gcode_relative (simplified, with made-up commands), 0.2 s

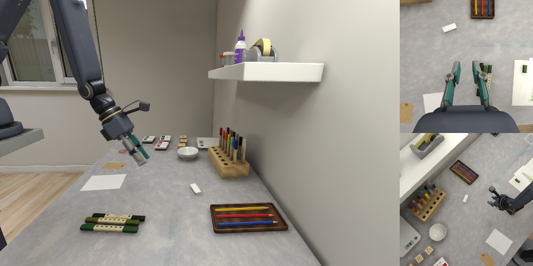R 465 44 158, 52 -6 -85, 1 -100 8, 26. Camera 598 -452 388, 7 95 -30, 100 -7 2

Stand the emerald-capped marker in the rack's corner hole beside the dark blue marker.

G91 G1 X-5.7 Y-35.8 Z-31.6 A1.6 B1.3 C-2.0 S26.1
